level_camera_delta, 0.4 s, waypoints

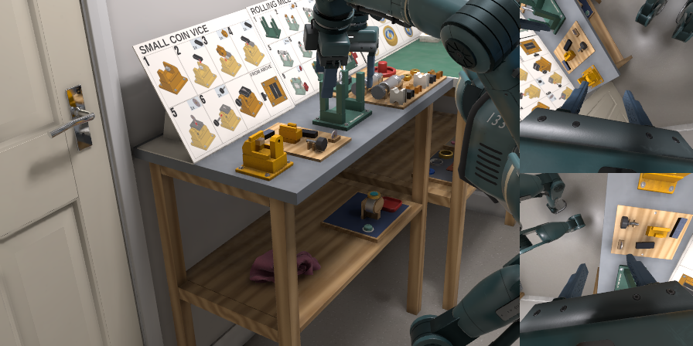R 179 457 1384, -1 100 -2, -95 0 30, 70. L 96 368 1140, -9 92 38, 6 39 -92, 63. Base. Camera 621, -3 44 90, 100 6 0

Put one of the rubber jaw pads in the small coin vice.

R432524545501514500500 L501551511569462479481
